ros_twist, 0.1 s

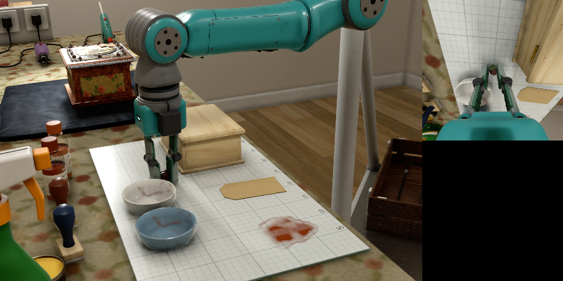R 945 -435 23, -3 -5 -100, -79 62 -1, 17. Camera 1610 -18 401, -83 -41 -38, -43 90 -4

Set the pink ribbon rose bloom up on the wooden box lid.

twist: {linear: {x: -0.003, y: 0.003, z: 0.051}, angular: {x: 0.10, y: -0.08, z: -0.04}}
gripper: {position: 0.013}
